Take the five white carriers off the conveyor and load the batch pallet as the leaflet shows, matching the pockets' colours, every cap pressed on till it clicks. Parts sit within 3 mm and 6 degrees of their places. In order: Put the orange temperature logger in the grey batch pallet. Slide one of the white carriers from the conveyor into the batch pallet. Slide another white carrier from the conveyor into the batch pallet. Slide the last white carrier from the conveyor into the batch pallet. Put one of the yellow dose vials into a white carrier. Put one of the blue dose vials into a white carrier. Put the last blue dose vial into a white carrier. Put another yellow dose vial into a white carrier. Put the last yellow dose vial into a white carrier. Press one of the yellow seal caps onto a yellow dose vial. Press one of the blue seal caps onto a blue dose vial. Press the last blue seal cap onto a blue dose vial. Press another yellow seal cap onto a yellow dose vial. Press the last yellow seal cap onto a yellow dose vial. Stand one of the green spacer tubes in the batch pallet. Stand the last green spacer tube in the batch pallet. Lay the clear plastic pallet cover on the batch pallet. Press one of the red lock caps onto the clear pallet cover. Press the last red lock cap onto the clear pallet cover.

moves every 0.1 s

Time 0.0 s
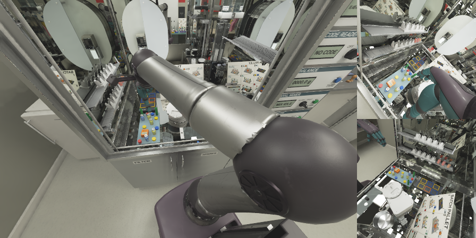C545 R462585359500600500458500591096t515488623i521606624m504606625r487607622l472604602e528531263

R501500500
Rm500498500
Ri498500500m500481499r500489501l500498501
Ri496500500m500456485r500458494l502476507
Ri495500500m502445462r502437467l506446496
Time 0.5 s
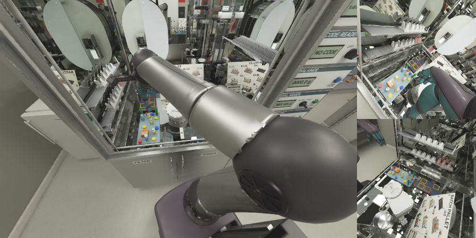C545 R462585359500600500458500591092t515488623i519606624m504584623r487590622l472598605e528531263

Rm502459456r503449447l507439468
Ri498500500m502482469r502476456l505461455
Rl501489465
Rm500499494r500500496l500501484
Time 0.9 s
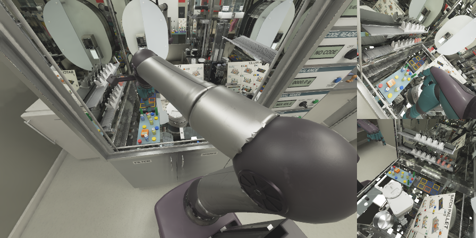C545 R462585359500600500458500591072t515488623i516605624m506544579r490539570l478539564e528531263

Rm500500495r500500498l500501494
R501502500r500501496l501500497
R500511501500499500500
R498528502500498500500r500500498
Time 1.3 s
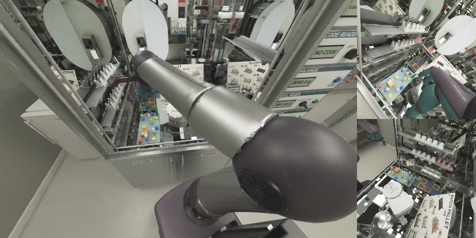C545 R461586359500600500457500590072t515488623i516605624m506544574r490540567l479539560e528531263

R497549502500496500500r500500499
R497570501500494500500
R500587496499493500500
R505596489499493501500
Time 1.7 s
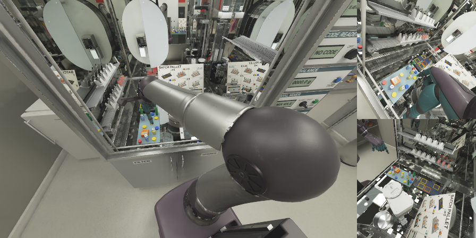C545 R460608359501600500452501588072t515488623i516606624m506544574r490540566l479539560e525531267

R512599480500494501500
R517594473500495501500
R521584468501496500500
R522569468501497500500
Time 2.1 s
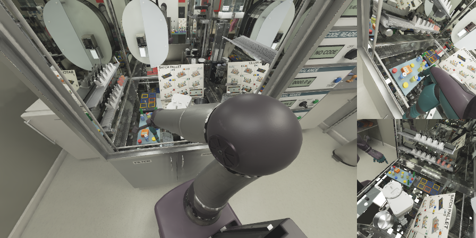C545 R465637352500600500447500585072t515488623i516606624m506544574r490540566l479539560e522530273

R520552472
R515533480
R509517488500499500500
hold
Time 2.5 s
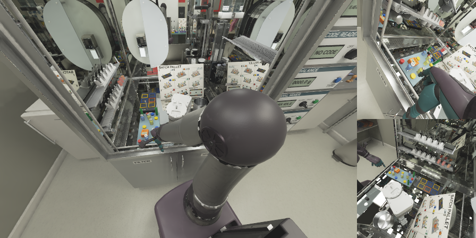C545 R469648346500600500446500584072t515488623i516606624m506544574r490540566l479539560e520530276

hold
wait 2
R501500500
hold
R501498500
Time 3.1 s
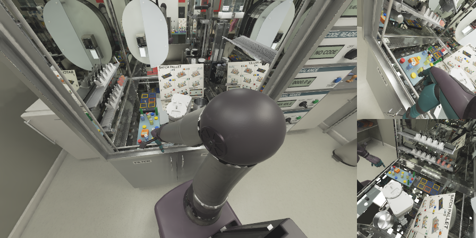C545 R469648345500600500446500584072t515488623i516606624m506544574r490540566l479539560e520530276

R501492500e499492500
R501483500e499483500
R500474500e500475499
R501467500e503472495
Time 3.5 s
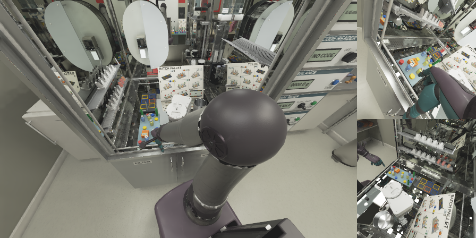C545 R469648345500600500446500584072t515488623i516606624m506544574r490540566l479539560e520529275

R501466500e503472495
R501468500e502472497
R501471499e500472499
R501472500e500472500
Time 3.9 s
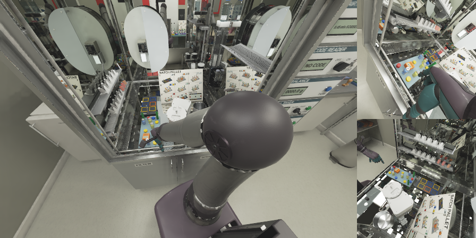C545 R469647345500600500446500584072t515488623i516606624m506544574r490540566l479539560e520530274

R501472500e500472500
R501475500e498472503
R501482500e496476506
R501491499
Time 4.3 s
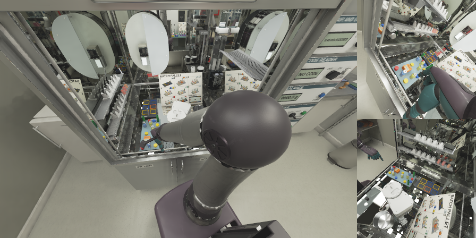C545 R469647345500600500446500584072t515488623i516606624m506544574r490540566l479539560e520530275

hold
hold
hold
hold
B502503497
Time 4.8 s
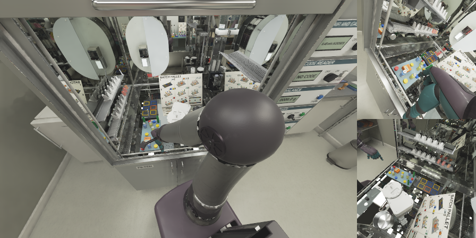C545 R469649345500600500446500584072t515488623i516606624m506544574r490540566l479539560e519530276

B508511489
B516522479
B524532469
B531540461
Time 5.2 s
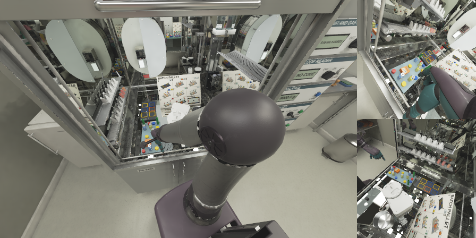C545 R469648345500600500446500584072t515488623i516606624m506544574r490540566l479539560e518530276

R498500501 B535546455
B537549452
B538549451
B536546454
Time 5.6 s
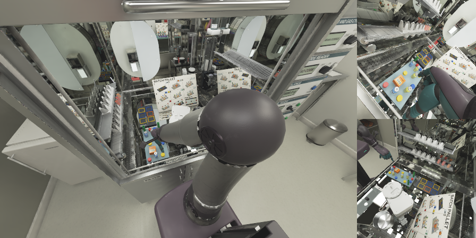C545 R470648345500600500446500584072t515488623i516606624m506544574r490540566l479539560e520530276

B532541458
B526534465
B520526474
B512516485
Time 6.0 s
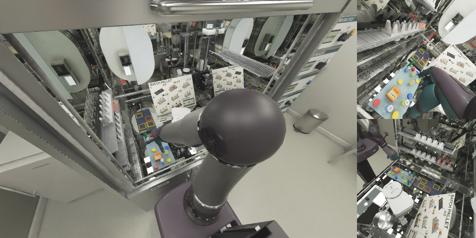C545 R470649345501600500446500584072t515488623i516606624m506544574r490540566l479539560e521530275

hold
hold
R502503499t500502501i500498501 B500500500
R497511499500499500500t500512501i500489501
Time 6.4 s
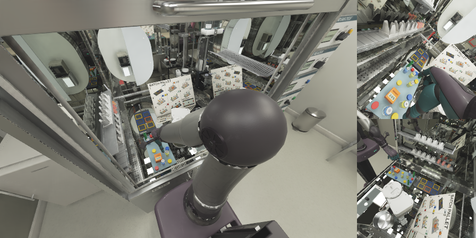C545 R469648345500600500446500584071t515488623i516605624m506544574r490540566l479539560e519530276

R491529498500498500500i500488501
R489544496t500513501i500488501
R489551495500504501500i499495500
R489551495500510500500t500498499
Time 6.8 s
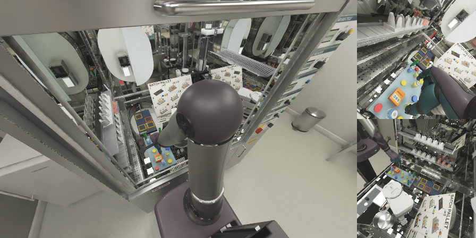C545 R466660344500600499445500584049t515503625i515591626m506544574r490540566l479539560e509532286

R491547497501516500500t500505501i500488500m500500499r500501499l500500498
R495542498501519500500t500501500i500499500m501500500r500501500l500500499
R498535499501516500500t500510500i501492500m500500499r500500499l500500499
R501528499t500499499i500506500m500500501r500500501l500500501e458521509
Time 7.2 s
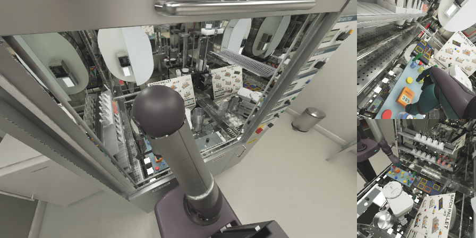C545 R464674343500600499460500592044t515506625i515585626m506544574r490540566l479539559e489539292

R501519499501505500500e473515507
hold
hold
hold
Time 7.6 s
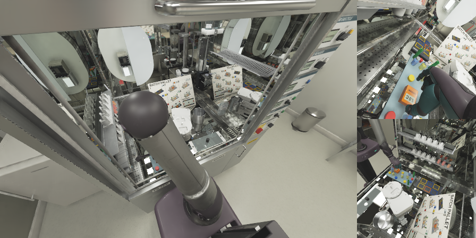C545 R464679343500600500464500593048t515504625i515589626m506544575r490540567l478539560e482543294

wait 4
R502499500
R503499500
hold
hold
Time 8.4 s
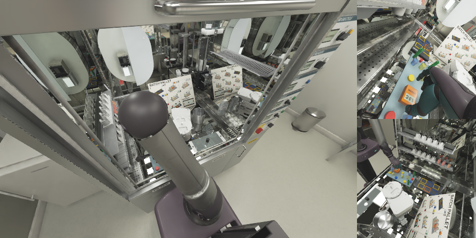C545 R464679343500600500464500593048t515504624i515590626m506544575r490540567l478539560e482543294

R502499499
hold
hold
R502508498t500505500i500497500
R503517496500499500500
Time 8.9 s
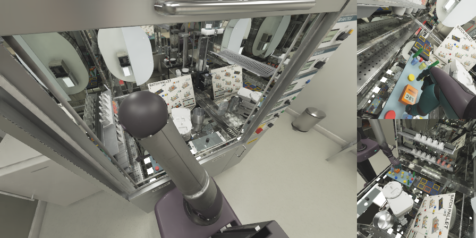C545 R464679343500600500464500593047t515505624i515589626m506544575r490540567l478539560e482543294

R503523496i500497500
R502521497t500504500i500497500
R502515499500500500500t500504500i500497500
R501509499i500497500
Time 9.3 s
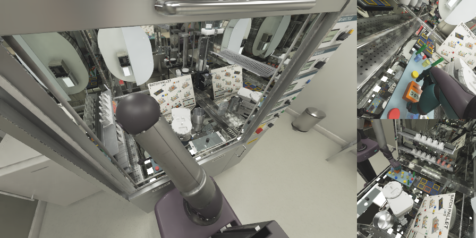C545 R465686342500600500464500593038t515511624i515584626m506544575r490540567l478539560e477548300

Rt500503500i500497500
Rt500503500i500496500
Rt500503500i500496500
Rt500503500i500496500
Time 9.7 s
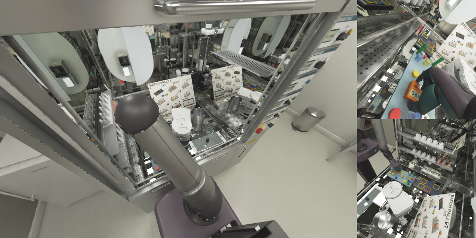C545 R464687342500600500464500593032t515514624i515580626m506544575r490540567l478539560e476549301

Rt500503500i500495500
Rt500504500i500495500
R502499500t500501500i500498500
R502493500t500506499i500494499m500500498r500500498l501500499
R502484500t501510498i501490498m500500497r500500497l501500497
R502467502t501512498i501489498m500500497
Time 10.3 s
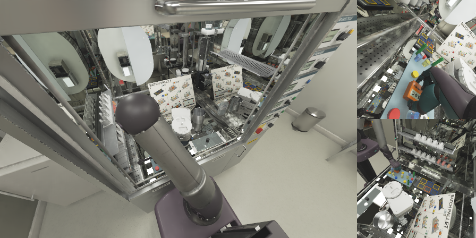C545 R465685342500600500464500593030t515515624i515577625m506544573r490540565l479539559e477548299

R501453506t500513498i501488498m500500497r500500497l501500497
R496447519m500500497r500500497l501500497
R490449533500499501500m500500497
R484460548t501512499m500500497r500500497l500500498
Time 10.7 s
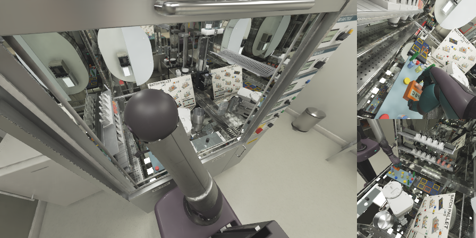C545 R463671347500600500464500593029t515516624i515577625m506544569r490540561l479539555e488539290

R480471559500499500500m500500497l500500498
R479481565500499500500
R477487568500499500500m500500497r500501497l500501498
R477489569500498500500
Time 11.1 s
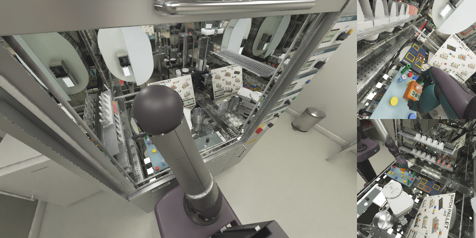C545 R456663366500600500463500593029t515516624i515577625m506544566r490540559l479539553e490540295

R477490569
R477491568m500501498r500501499l500501499
R477491568501499501500
R476491568
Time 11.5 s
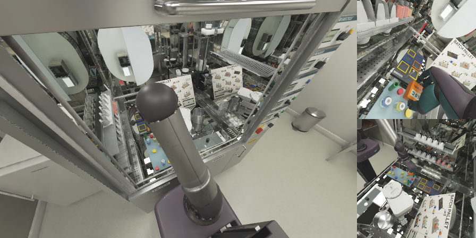C545 R448661388500600500461501592030t515516624i515577625m506545563r490541557l478541551e487546307

R477491568501499501500r499501499l500501499
R476491568
R477491568501498500500
R476493568
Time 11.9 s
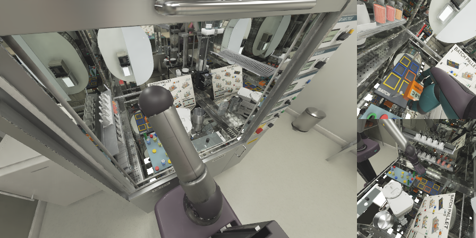C545 R441658409500600500460500592030t515516624i515577625m506545563r490542556l478542550e483555319

R477497566
R479508560
R482519552500499501500
R488532538
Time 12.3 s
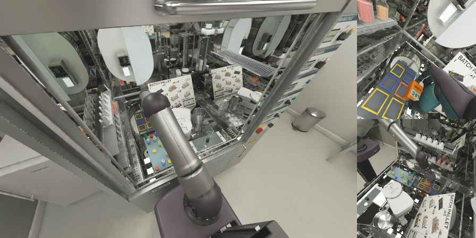C545 R434659427501600500459500591030t515516624i515577625m506545563r490542556l478542550e480570332

R493541524
R497546512
R499546504
R500539501
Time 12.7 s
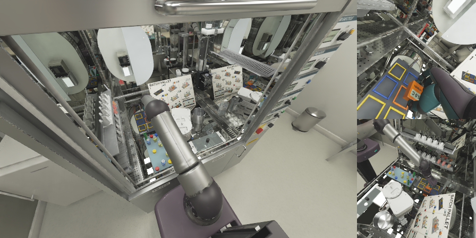C545 R431673435500600499458501591030t515516624i515577625m506545563r490542556l478542550e478583339

R501531500
R501519500501500500500
hold
hold
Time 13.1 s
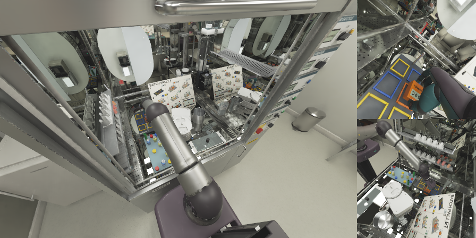C545 R431681436500600500458500591030t515516624i515577625m506545563r490542556l478542550e478587340

hold
hold
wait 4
R501499497501500499500
R500499496501499497500
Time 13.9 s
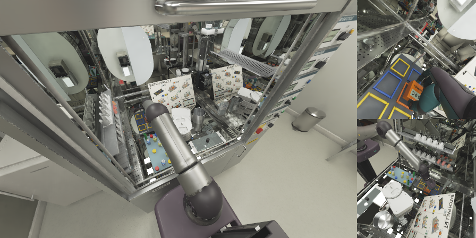C545 R431682436500600500458500591030t515516624i515577625m506545563r490542556l478542550e477587340

R500499494501499495500
R500499494501499494500
R500499495
hold
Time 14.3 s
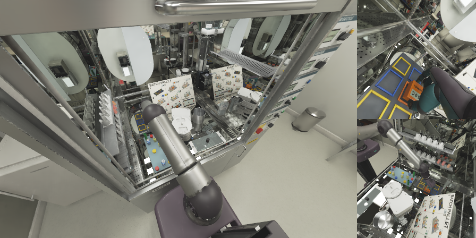C545 R431682434506600502457501590030t515516624i515577625m506545563r490542556l478542550e474587338

hold
hold
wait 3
R502500499
R502501499501499499500t500512498r500501500
